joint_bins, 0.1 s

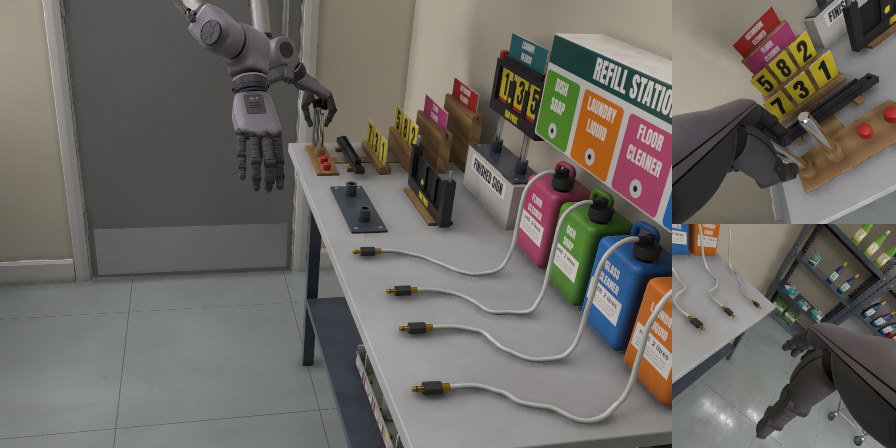R joints 50 -23 13 138 34 -138, 616 91 984, 0 0 -100, 100 0 0, 96, tips 15 -12 123, 26 105 124, 5 106 125, -16 106 122, -40 102 103. L joints -52 6 78 -61 -43 139, -27 406 848, -1 6 -100, -13 -99 -5, 27, tips 15 -26 124, 22 -68 125, 5 -67 125, -11 -40 67, -27 -38 59. Torso joints 715. Base. Camera 1719 -194 1453, -83 32 -45, 33 94 6

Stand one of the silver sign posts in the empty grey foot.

128 128 128 128 128 128 255 128 128 128 128 128 128 128 128 128 128 128 128 128 128 128 131 128 122 125 130 132 46 128 128 128 128 128 128 128 128 128 128 128 128 128 128 128 128 128 128 128
